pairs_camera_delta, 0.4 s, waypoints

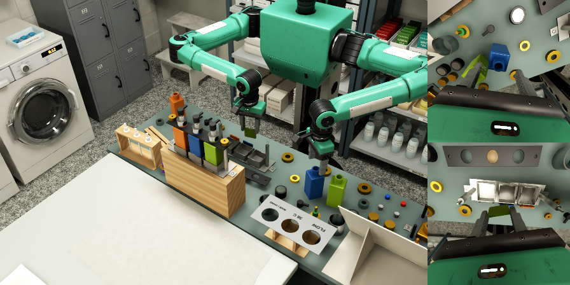R 137 -52 1613, 8 76 65, -91 -22 36, 45. L 347 70 1439, 7 76 65, -25 -62 74, 72. Base. Camera 1162, -7 -76 -65

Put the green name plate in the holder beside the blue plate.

R: position x=+50 y=+41 z=+21 rotation rx=+0.7 ry=+11.4 rz=+9.2 grip=-5 | L: position x=+0 y=+0 z=+0 | base forward=+0 left=+0 turn_left=+0.0
